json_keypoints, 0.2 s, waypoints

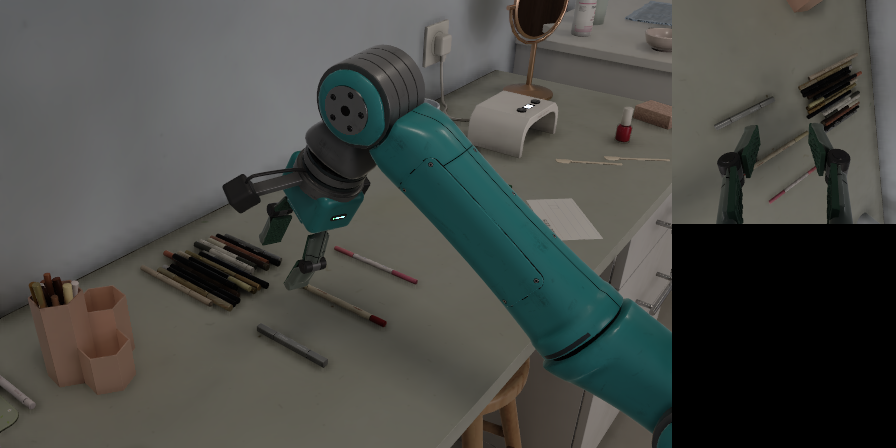R 961 89 120, 47 3 -88, 86 -24 45, 51. Camera 482 538 533, 58 -65 -50, -74 -67 0
{"arm": {"points": [904.6, 85.8, 226.0, 930.3, 97.9, 104.2, 991.1, 80.7, 135.7]}}

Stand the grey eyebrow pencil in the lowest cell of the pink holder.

{"arm": {"points": [892.5, 86.6, 221.6, 927.3, 103.5, 103.3, 980.4, 77.7, 133.9]}}
